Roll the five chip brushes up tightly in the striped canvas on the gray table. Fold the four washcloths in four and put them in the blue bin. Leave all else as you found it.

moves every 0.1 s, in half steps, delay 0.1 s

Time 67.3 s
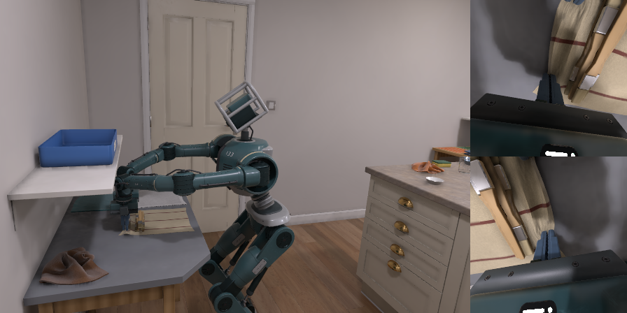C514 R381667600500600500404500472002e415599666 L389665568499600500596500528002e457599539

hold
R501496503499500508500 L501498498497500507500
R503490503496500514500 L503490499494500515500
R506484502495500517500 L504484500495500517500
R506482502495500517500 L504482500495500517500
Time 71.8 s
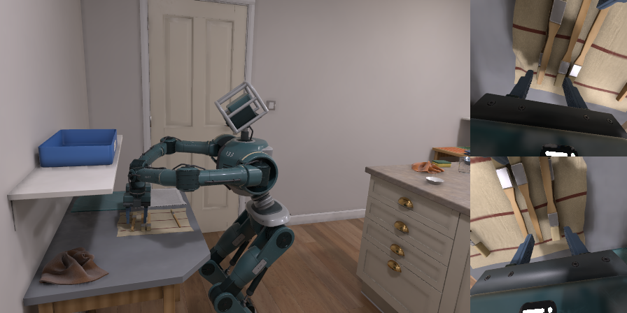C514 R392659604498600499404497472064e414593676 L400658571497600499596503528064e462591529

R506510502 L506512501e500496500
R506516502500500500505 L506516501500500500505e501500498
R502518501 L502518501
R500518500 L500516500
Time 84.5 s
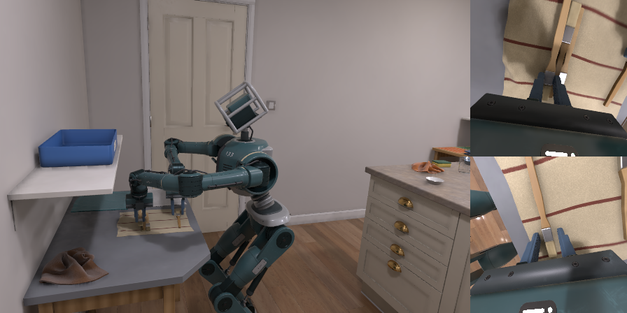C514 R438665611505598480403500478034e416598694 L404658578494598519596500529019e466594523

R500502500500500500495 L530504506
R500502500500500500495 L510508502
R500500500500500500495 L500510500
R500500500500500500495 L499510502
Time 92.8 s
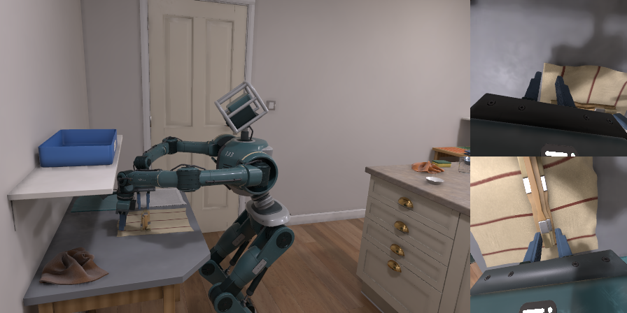C514 R399656604505598482404500472027e415595687 L390657557487599498486501599029e463591527

R477502508504498502500 L499502502499532497500e498498504
R475502509504500502500e500492496 L500502500499532497500
R475502509504500502500 L500500500499530497500
R475500509504500502500 L500502500501530498500
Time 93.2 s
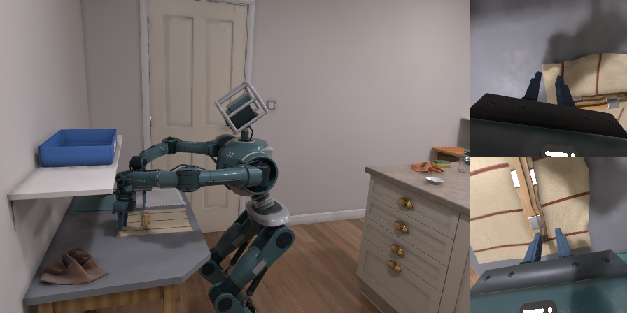C514 R394657606505599485404500471027e415595686 L389657557489599500510501599029e463591528

R476504510504500500500 L500504500501532498500
R476502510504500502500 L498500499499532497500
R476502510504500502500 L500500500499530497500
R475502509506500502500 L500500500499530497500
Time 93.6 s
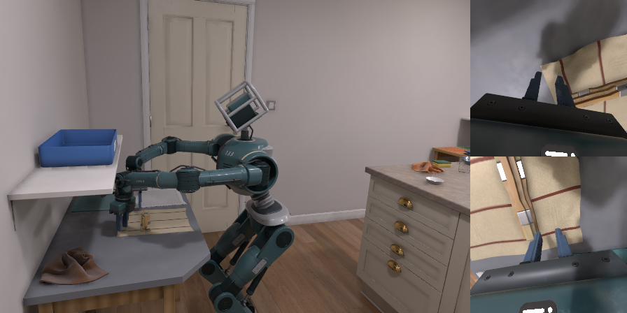C514 R389657608504599487404501471027e414594684 L389658557491600502530501595029e462592528

R477502508 L500502500500530496500
R477500508504500502500 L499502502500530496500
R475500509504500502500 L499502502499532497500
R475502509504500502500 L500502500499532497500
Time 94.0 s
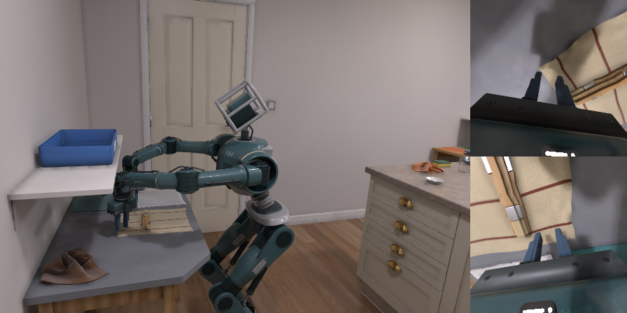C514 R383657610503600491404500471027e414594683 L389658557494600503553501585029e462593530

R476502510504500502500 L499502497499530497500
R482506506504500502500 L498502499499530497500
R486508503504500502500 L498504499498528499500
R488510502504500502500 L497506501498528499500
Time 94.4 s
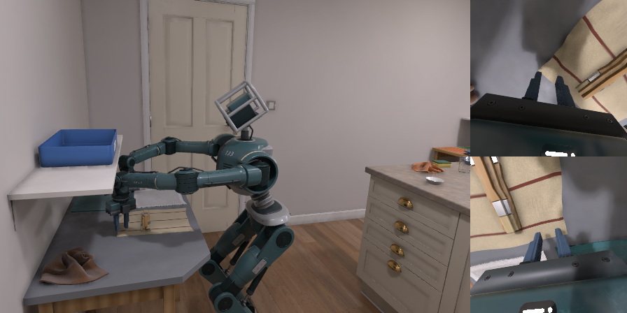C514 R378658611502600493404500471027e414595681 L389658557497600503571500570029e461594531

R487510501504500502500 L497506501498528499500
R487510499504500502500 L497506501498528499500
R488510502504500502500 L498506499498528499497
R488510502504500502500 L498506499496528498500
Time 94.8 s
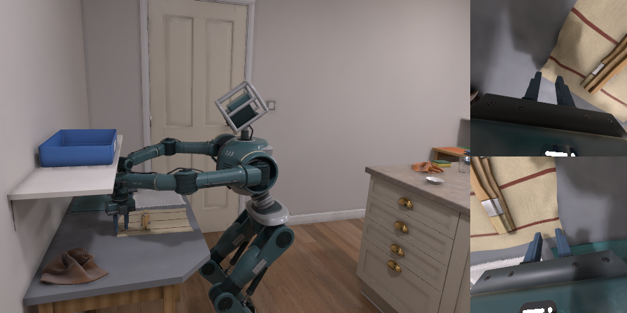C514 R376660612501600496404500471027e414595678 L388660557498600502584500554029e460595533

R487510501504500502500 L498506499496528498500
R487508501504500502500 L498506499496528498500e494498508
R488508502504502502500e499498487 L498504499498524499500
L498500499498516499500
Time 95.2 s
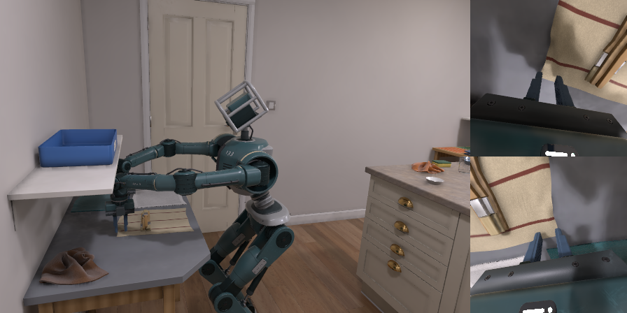C514 R373662612500600499404500471027e414597675 L388661557500600500594500535026e459596535

R498500499500500500500 L500500500
hold
hold
R501506498 L500506500
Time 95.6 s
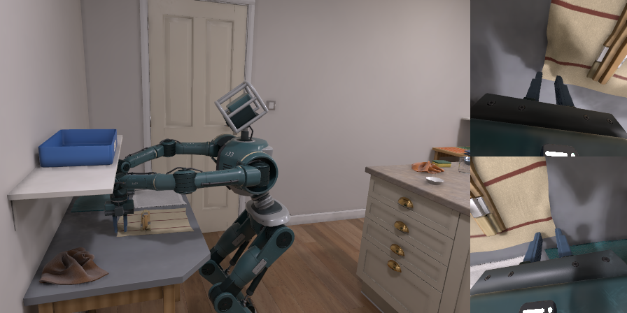C514 R372663612500600500404500472027e414596674 L388661557500600499596500528026e459596535

R503512499 L500512500
R503516499 L500516500
R502516501 L503516499
R500514500 L503514499
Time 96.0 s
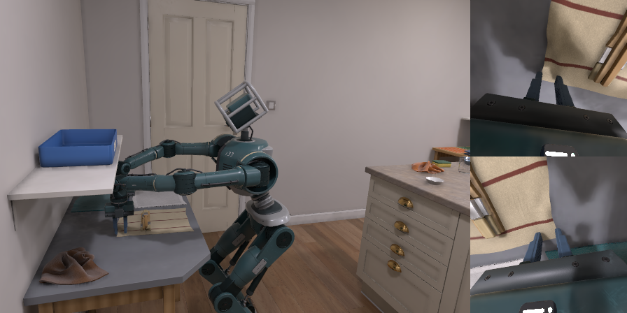C514 R373665612500600500404500472027e414597674 L388663557500600499596500528026e459597535

R500512500 L500512500
hold
hold
R500504500
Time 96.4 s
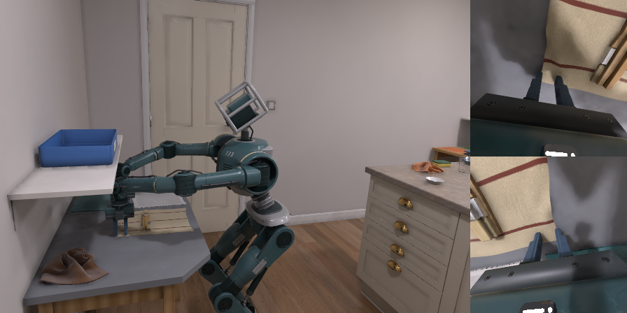C514 R373667612500600500404500472027e414598674 L388665557500600499596500528026e459598535

L500504500
R500504500500500500494 L500504500500500500494
R502504501 L502504501
R504504502 L504504500500500500494
R506504502500500500494 L506504501
R506504502 L506504501501500498496
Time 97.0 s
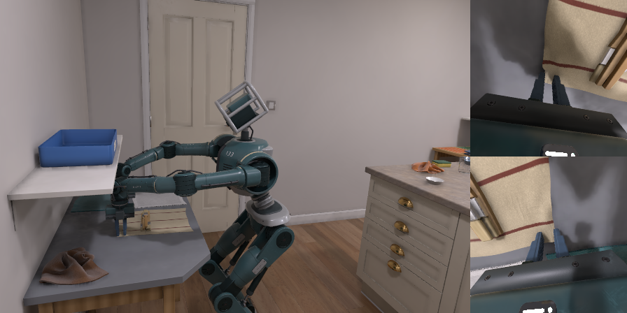C514 R373667612500600500404500472021e414598674 L389665557500600499596501528015e459598535

R506504502500500500496 L506504501
R506504502 L506504501500500500496
R507504503500500500496 L508504501
R509504504 L510504502500500500497
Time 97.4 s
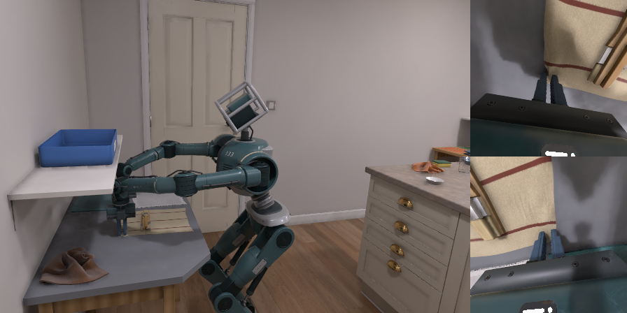C514 R374667612500600500404500471011e414598675 L390665557500600500596500528009e459598534

R506504502501500498497
hold
hold
R502504501500500500500 L501506498501498498497
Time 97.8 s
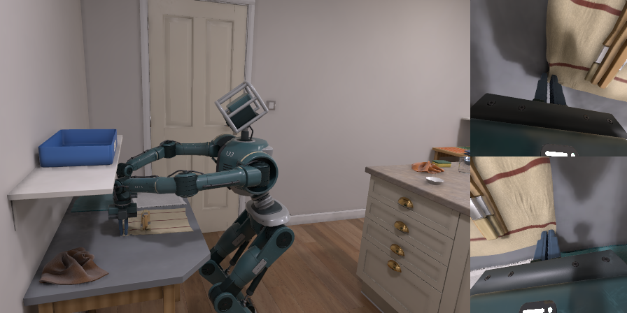C514 R376667613500600500404500471002e414598676 L391665557499600500596501528007e460598532

hold
R500504500500500500504
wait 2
L500504500500500500504
hold
L501506498
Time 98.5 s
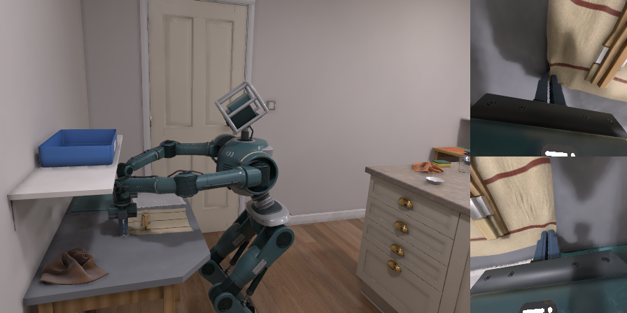C514 R376667613500600500404500471002e414598676 L391665558499600500596500528006e460598532

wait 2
R502496501499500506500 L503500499497500503500
R506490502497500512500 L505492498496500509500
R507484503496500514500 L505486498496500514504
R507480503495500513500 L504480500496500516500
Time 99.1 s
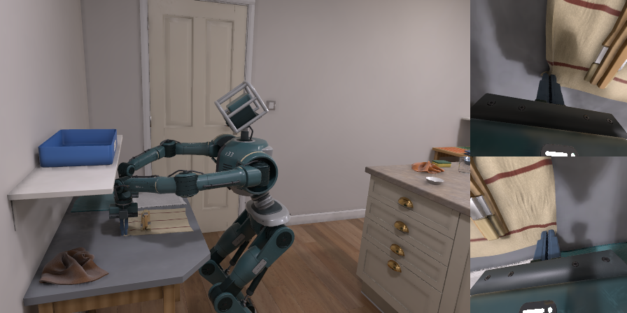C514 R376666613496600499404496471002e414597679 L391665558496600499596504528002e461597530

R512474503495500517500 L509474504494500519500e522468468
R517466505492502523500e505472544 L516466503492500525500
R525460506493502527500e507468544 L524462504491500527500
R531464509493500527500e509472545 L528464505493500527500
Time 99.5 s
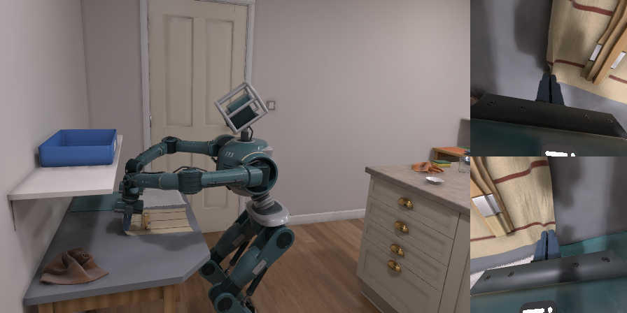C514 R379661614482598495406482472002e415593686 L393659558482598494594519528002e466590523

R535472510494500525500e510480543 L534470508494500525500
R538476512492500525500e510486539 L539474510492500525500
R542484514493500527500e509490534 L543482512491500527500
R545490512493500527500 L543490512493500527500
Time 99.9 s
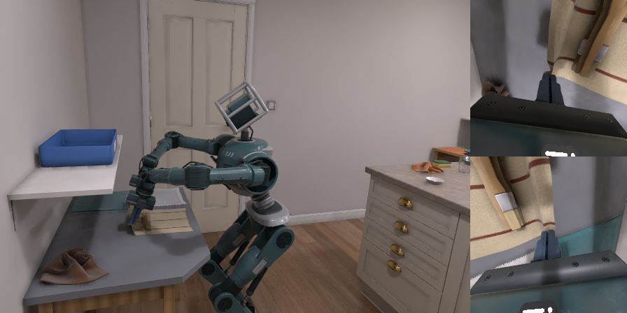C514 R386654615463592489412462474002e417588695 L401652560463592489588539526002e473584516

R543500512494500524500 L544500510494500525500
R541508511493500521500 L542506509492500523500
R538516512493500521500 L537516509493500521500
R534520512493502521500 L533520510493498521500
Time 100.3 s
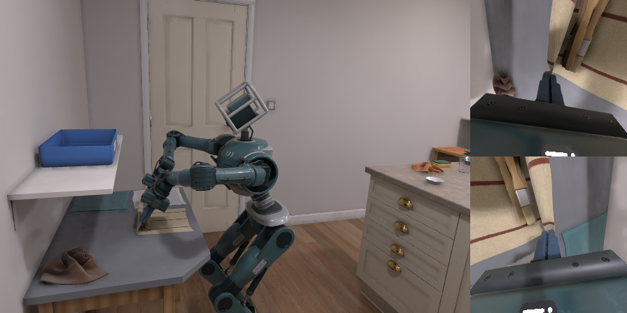C514 R395653618447583484420444476002e418589700 L410651562446583484579556523002e478583511

R525518508495502517500 L525520508495498517500
R517516505496500514500 L517514505496500514500
R512516503497500512500 L514514504495500511500
R511516505498500510500 L512514503495500511500
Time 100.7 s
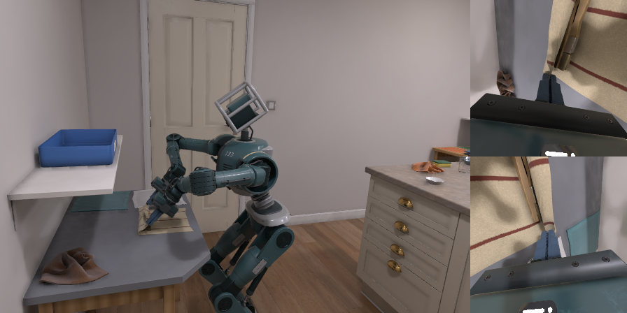C514 R401656620437575481428434479002e418593700 L415655564437575481572566522002e478588510

R506508502499500506500
R502502501
hold
hold
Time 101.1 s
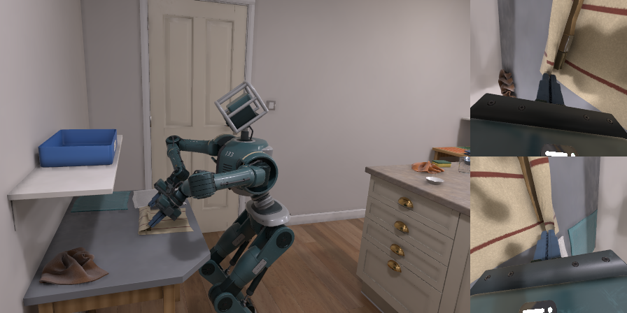C514 R402658620433571480432430479002e418596699 L417657565432571480568571520002e477590511

R504506502 L504504502
R509510504499500502500 L510510502
R511512505e499504497 L512514503
R511512505e499502497 L512512503
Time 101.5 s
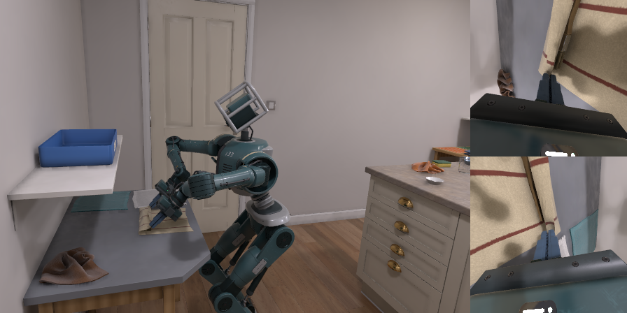C514 R404660620432571480432429480002e418597699 L418658565432571480568571520002e477591511

R510510502 L510512502
R510512502 L509512504
R507512503 L507512503
R507512503 L508510501
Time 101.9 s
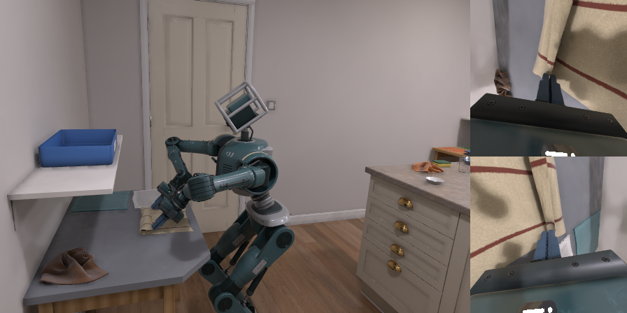C514 R406662621432571480432429480002e417598698 L421661566432571480568571520002e476593511

hold
L503504499
hold
hold
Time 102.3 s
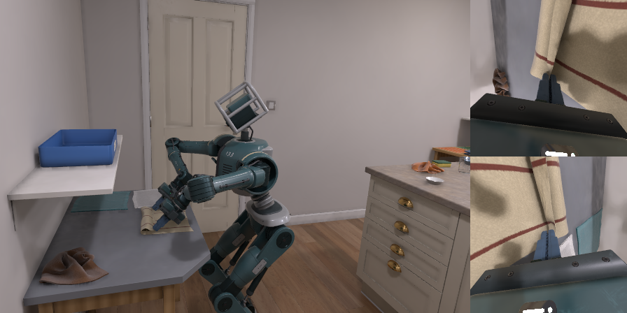C514 R407663621432571480432429480002e417599698 L421662566433571480568570520002e476594511

hold
hold
hold
hold
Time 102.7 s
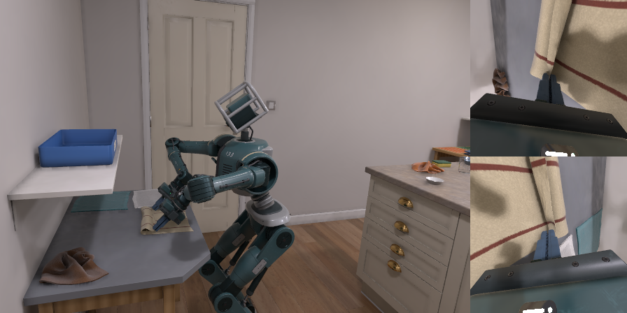C514 R407663621432571480432429480002e417599698 L421662566433571480568570520002e476594511

hold
hold
R500496500501500498514
R502490501502500496500
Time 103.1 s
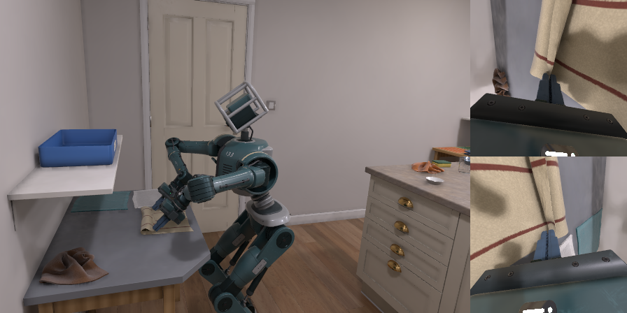C514 R407663621432571480432429480003e417599698 L421662566433571480568571520002e476594511

hold
R502494501501500498505
R510490502501500492500
R518480503504500484505
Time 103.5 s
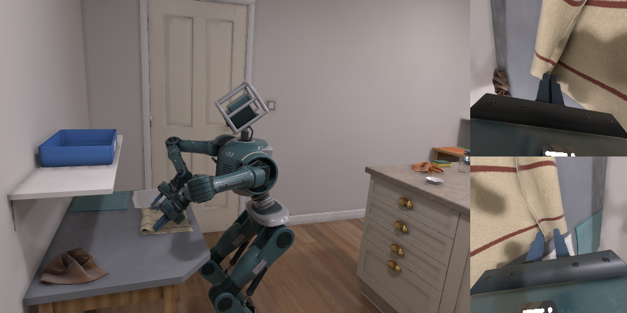C514 R407661622434573481431431479021e417597699 L421662566433571479568571520002e476594511

R522476505505500483500
R520476504506500481510
R505480493508500477500
R492484479510500472511
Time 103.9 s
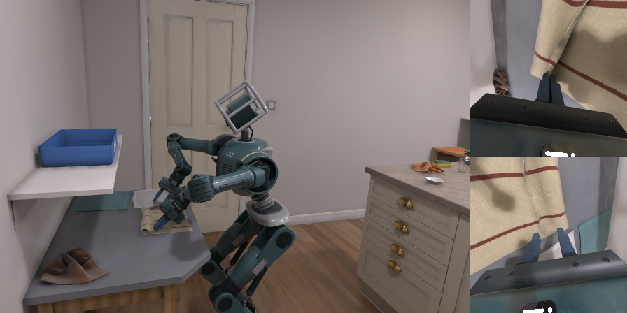C514 R411657622445582484422442477036e418593700 L421662566433571479568571520002e476594511

R486486472509500469500 L500500500502500501500
R486484472509500469510
R486484472509500469500e494482473
R488484471509498469505e494484469
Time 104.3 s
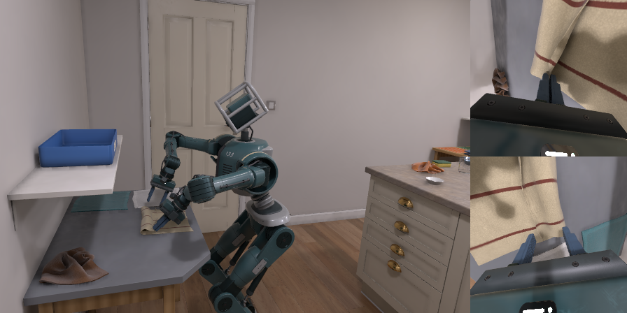C514 R408653617464593490411463474055e417589697 L421662566432571480568571520002e477594511

R488492471508498471500e493492465
R488500471506500475503
R488506471505500478500
R488506473507500479504
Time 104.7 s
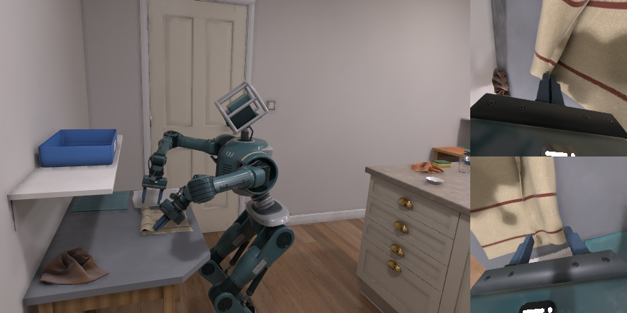C514 R405652610484599495405484472062e416587689 L421662566432571480568571520002e477594511

R488506473507500479500
R488506473507500479500
R492502483504500486500
hold
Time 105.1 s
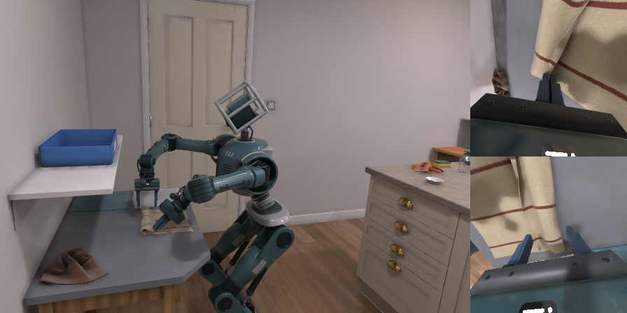C514 R403653605500600500404500471066e414589680 L421662566432571480568571520002e477594511

R500500500
hold
R500504500499500502497 L498500499500500500507
R497514503496500500500
